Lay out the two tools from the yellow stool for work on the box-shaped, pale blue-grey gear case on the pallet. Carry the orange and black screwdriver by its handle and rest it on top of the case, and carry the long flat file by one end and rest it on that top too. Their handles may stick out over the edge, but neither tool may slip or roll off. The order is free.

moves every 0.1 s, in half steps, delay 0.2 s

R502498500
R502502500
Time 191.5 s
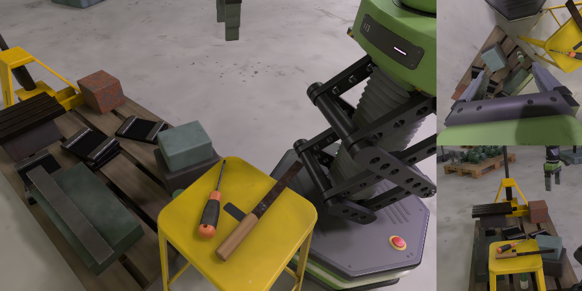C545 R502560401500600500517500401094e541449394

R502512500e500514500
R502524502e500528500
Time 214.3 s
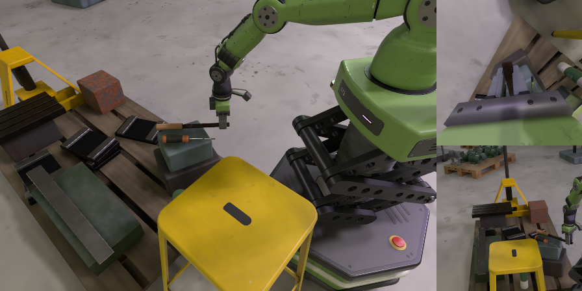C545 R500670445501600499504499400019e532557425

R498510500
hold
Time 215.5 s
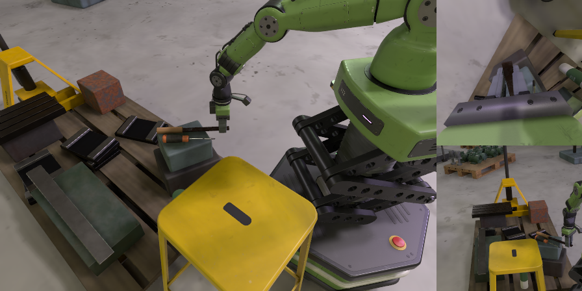C545 R499673445500600500504500400019e534563424

hold
R502498500500500500500
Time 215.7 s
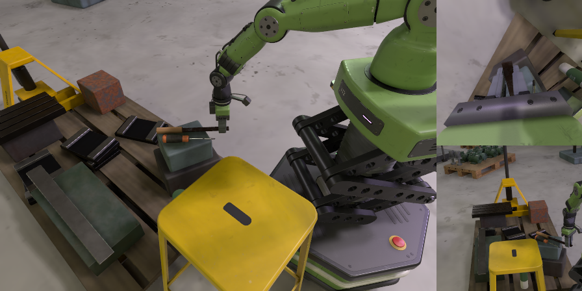C545 R499673445500600500504500400019e534563424

hold
hold
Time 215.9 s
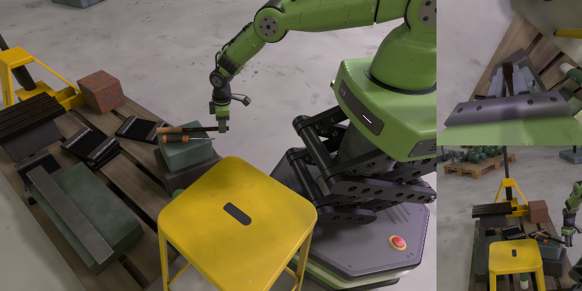C545 R499673445500600500504500400023e533563424

hold
R500496498
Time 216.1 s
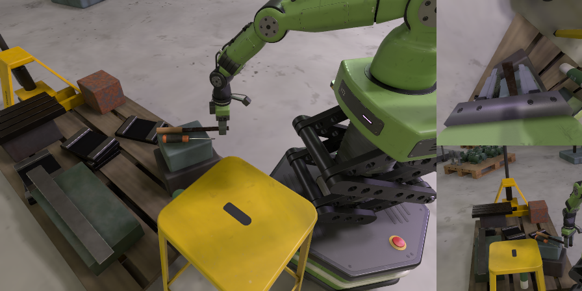C545 R499673445500600500504500400041e533563424

R500484500
R500468500
R500446500
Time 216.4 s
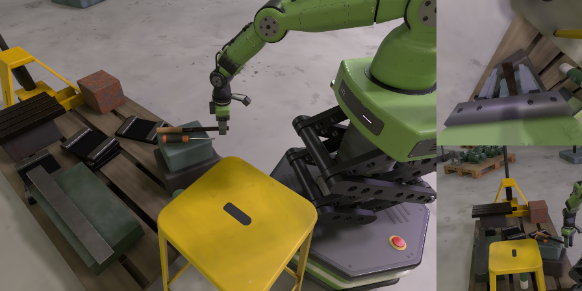C545 R499673445500600500504500400041e533563424

R502426498
R508412497
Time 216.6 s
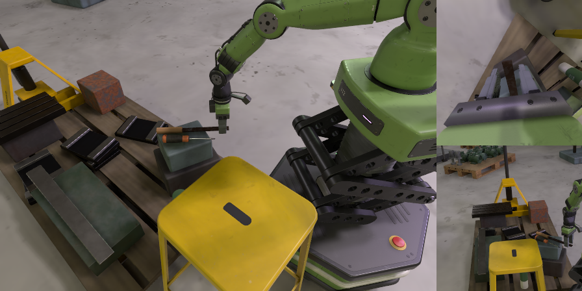C545 R499670445500600500504500400041e533559424

R515410492
R521418490e504408504
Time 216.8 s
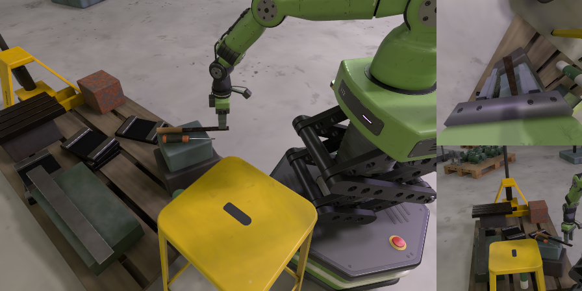C545 R499663445499600500504500400041e531551425

R523434488
R519454490
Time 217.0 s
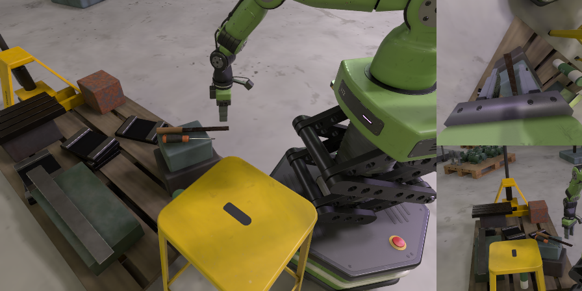C545 R500654444499600500504500400041e530540425

R511470493
R506486495
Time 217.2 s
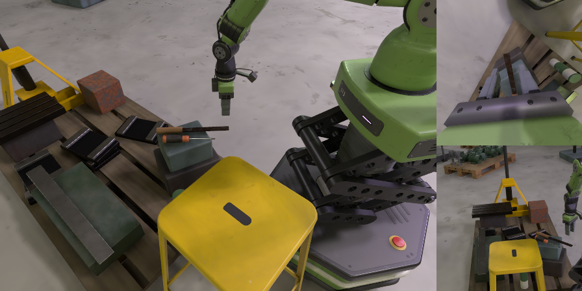C545 R502648443499600500504500400041e531532425

R504494498
hold
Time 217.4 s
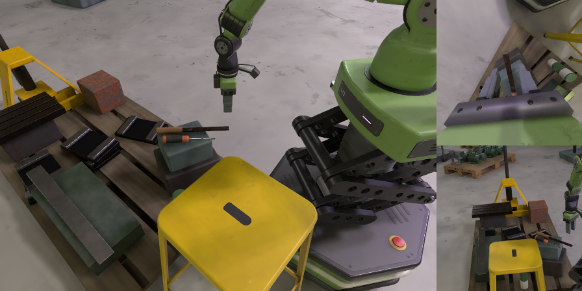C545 R504644442499600500504500400041e532528425

hold
hold
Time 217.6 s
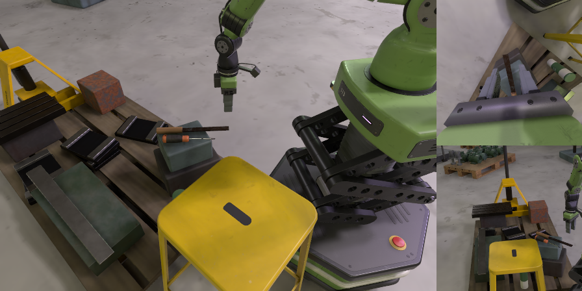C545 R504643442500600500504500400041e532528425

hold
hold
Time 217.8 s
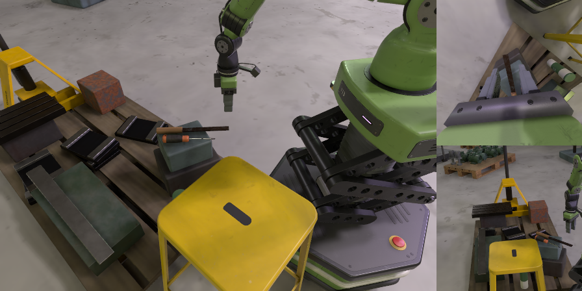C545 R504643442500600500504500400041e532528425

hold
hold
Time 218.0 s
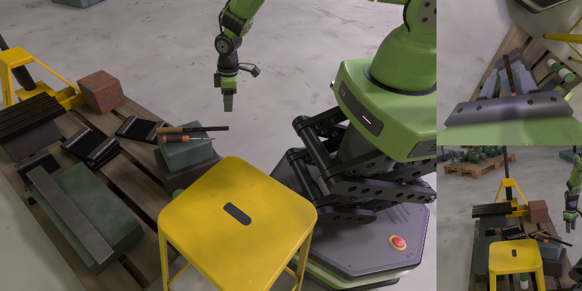C545 R504643442500600500504500400041e532528425

hold
hold
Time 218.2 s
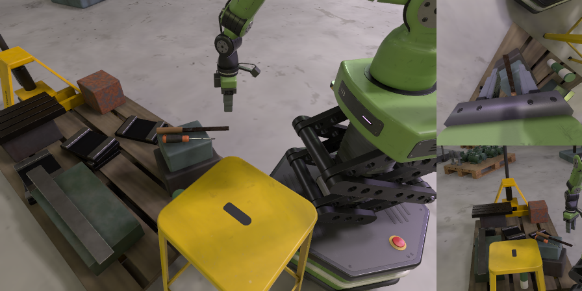C545 R504643442500600500504500400041e532528425

done
